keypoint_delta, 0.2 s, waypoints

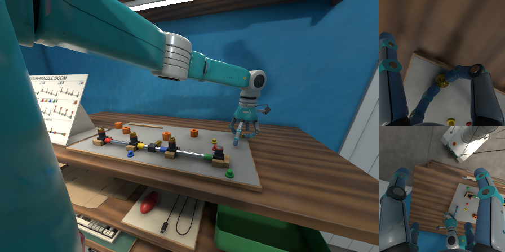R 264 -128 124, 0 100 0, -68 0 73, 126, tips 0 -73 123, 72 0 123, 0 72 123, -72 0 123. L 214 209 470, -1 100 2, 81 2 -59, 16, tips 0 16 111, 90 0 114, 0 -14 111, -92 0 112. Base. Head 47 19. Camera 231, 0 33 95, 100 0 0

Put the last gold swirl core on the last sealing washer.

R500500500500500500500500500 L495477494488500508513501490t500495498i496500502m500505498r505500504 B500500500
